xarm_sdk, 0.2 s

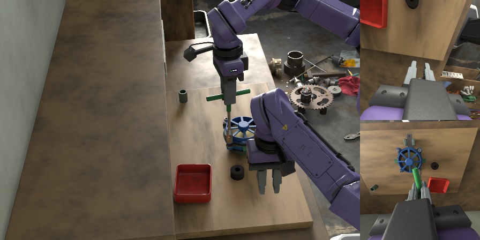R 490 -25 215, 0 1 -100, -23 97 1, 11. L 415 201 131, 0 0 -100, -100 -6 0, 21. Base. Camera 538 1027 982, 6 -78 -62, -100 -1 -7
right.set_servo_cartesian([489.8, -25.0, 215.4, 179.7, -0.1, -166.6])
right.set_gripper_position(101)
left.set_servo_cartesian([415.2, 200.6, 131.4, -179.8, 0.1, -86.8])
left.set_gripper_position(189)
base.move(0.0, 0.0, 0.0)

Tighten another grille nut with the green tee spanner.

right.set_servo_cartesian([490.4, -24.8, 215.2, 180.2, 0.1, -201.1])
right.set_gripper_position(1)
left.set_servo_cartesian([415.8, 200.8, 131.2, -179.9, 0.1, -86.8])
base.move(-0.2, 0.0, 0.0)
